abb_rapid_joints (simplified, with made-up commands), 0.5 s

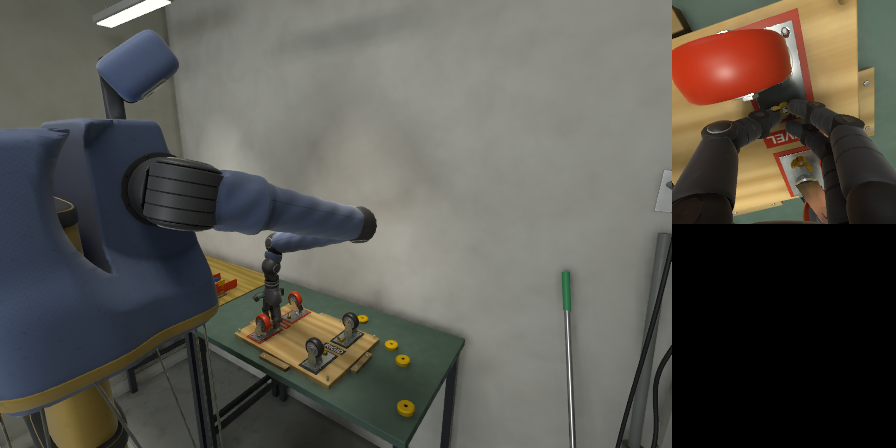R joints 74 8 -109 98 -69 -19 107, 580 138 48, 1 3 -100, 31 95 3, 6, tips 0 -15 175, 15 15 178, -15 13 177. Torso joints 929. Base. Camera -248 -880 826, 75 61 -26, 63 -78 -1
MoveAbsJ [74.0,7.7,-109.1,97.5,-69.0,-19.1,106.7], v10, fine, tool0;
g_MoveTo 6.0;
Set_thumb [0.0,-14.6,174.9];
Set_index [15.2,14.7,177.7];
Set_middle [-15.2,12.9,177.2];
Set_torso [928.8];
Set_base [0.0,0.0,0.0];

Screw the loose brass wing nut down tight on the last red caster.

MoveAbsJ [78.6,13.8,-112.0,107.6,-62.4,-26.0,98.4], v150, fine, tool0;
g_MoveTo 15.1;
Set_thumb [0.0,-19.4,176.9];
Set_index [15.2,17.8,178.3];
Set_middle [-15.2,17.7,178.3];
Set_base [0.0,-0.1,0.0];
